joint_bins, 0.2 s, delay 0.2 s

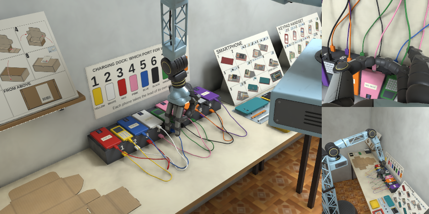R joints 9 70 -13 94 6 18 -97, 662 -258 72, -6 -16 -98, 21 96 -17, 0, tips 0 -11 159, 30 94 177, 0 7 162, -30 94 177. Torso joints 793. Base. Camera 17 808 822, 52 -71 -48, -83 -55 -8

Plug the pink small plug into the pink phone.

129 128 129 127 128 129 128 0 128 130 127 128 128 128 128 125 126 128 128 128 128 128 128 128
